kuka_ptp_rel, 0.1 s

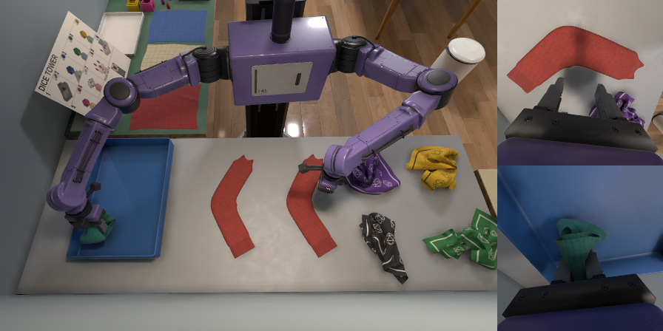R joints 107 68 51 50 -45 -74 1, 541 -667 841, 24 -3 -97, 8 100 -1, 22. L joints 111 38 69 107 76 93 -75, 471 116 898, 0 0 -100, -93 38 0, 60. Torso joints 675. Base. Camera 766 -151 1757, -42 2 -91, 8 100 -1

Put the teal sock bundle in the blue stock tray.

R: PTP_REL {A1 -0.43, A2 -0.38, A3 -0.14, A4 -0.45, A5 0.44, A6 0.31, A7 -0.32}
R: GRIP(20.0)
